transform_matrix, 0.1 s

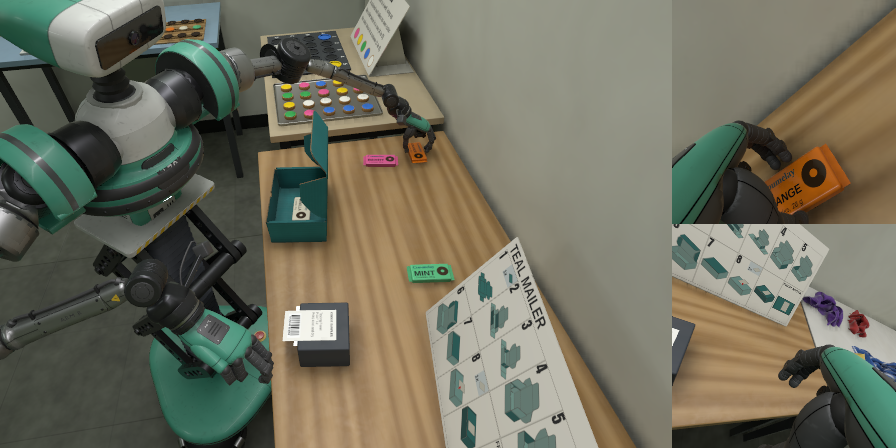R 464 -231 1014, 4 1 -100, 99 13 4, 70, tips 15 4 124, 24 89 125, 6 89 125, -10 40 66, -21 39 59. L 388 750 825, -1 0 -100, -81 -59 1, 53, tips 15 -13 124, 24 -80 125, 6 -81 125, -10 -40 67, -21 -39 60. Base. Camera 803 -459 1706, -38 61 -70, 86 50 -3
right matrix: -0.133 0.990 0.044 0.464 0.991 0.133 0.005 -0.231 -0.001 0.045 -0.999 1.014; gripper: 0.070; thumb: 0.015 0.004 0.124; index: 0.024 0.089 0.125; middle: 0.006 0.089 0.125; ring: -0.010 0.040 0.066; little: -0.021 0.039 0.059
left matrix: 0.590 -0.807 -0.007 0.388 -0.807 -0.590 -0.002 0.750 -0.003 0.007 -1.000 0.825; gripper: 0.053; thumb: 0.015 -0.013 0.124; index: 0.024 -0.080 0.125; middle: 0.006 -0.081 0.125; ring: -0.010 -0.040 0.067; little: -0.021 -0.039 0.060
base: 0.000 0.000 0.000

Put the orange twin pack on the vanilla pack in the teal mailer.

right matrix: -0.133 0.990 0.044 0.464 0.991 0.133 0.006 -0.231 0.000 0.045 -0.999 1.014; middle: 0.006 0.090 0.125
left matrix: 0.591 -0.806 -0.007 0.388 -0.806 -0.591 0.001 0.750 -0.005 0.005 -1.000 0.813; gripper: 0.050; thumb: 0.015 -0.018 0.124; index: 0.024 -0.078 0.125; middle: 0.006 -0.079 0.125; ring: -0.010 -0.040 0.065; little: -0.021 -0.039 0.059
